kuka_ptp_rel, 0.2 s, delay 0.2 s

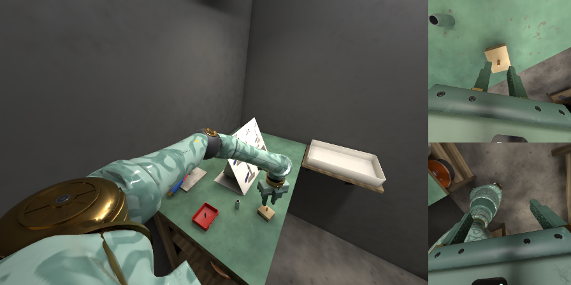R joints 144 63 -121 131 150 -107 96, 314 -266 1237, 0 0 -100, 0 -100 0, 110. L joints 84 27 -109 65 115 -77 118, 549 218 946, 0 -1 -100, 85 -53 1, 31. Torso joints 443. Base. Head 48 31. Camera 95 67 1503, 57 63 -52, 74 -67 0

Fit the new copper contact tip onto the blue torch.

R: PTP_REL {A1 0.01, A2 0.06, A3 -0.01, A4 0.00, A5 0.00, A6 -0.03, A7 -0.03}
L: PTP_REL {A1 -1.82, A2 -0.84, A3 0.08, A4 -1.41, A5 -1.26, A6 1.47, A7 -0.92}
L: GRIP(25.7)
